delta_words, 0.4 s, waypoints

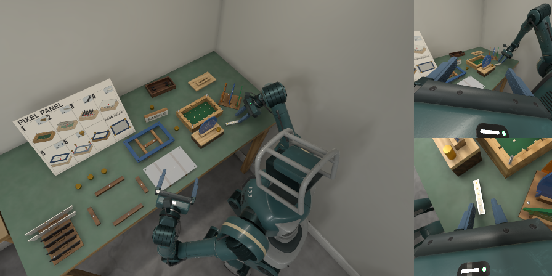R 264 1117 837, -59 78 -20, -31 1 95, 36. L -29 874 371, 19 7 98, 97 13 -19, 110. Base. Camera 1157, 7 85 53, 100 -8 0

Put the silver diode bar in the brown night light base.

R left 26 down 5 near 17 cw 1 L right 0 B500500500
